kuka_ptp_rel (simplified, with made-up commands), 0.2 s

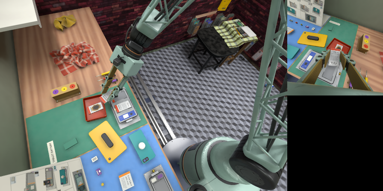R joints -18 30 121 -120 -46 -138, 576 395 114, -16 60 -78, 96 27 1, 44. Torso joints 19. Camera 221 424 750, 38 -27 -89, -44 -89 8

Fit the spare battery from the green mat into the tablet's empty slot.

PTP_REL {A1 1.92, A2 -1.83, A3 4.42, A4 6.01, A5 3.84, A6 -0.74}
GRIP(35.9)
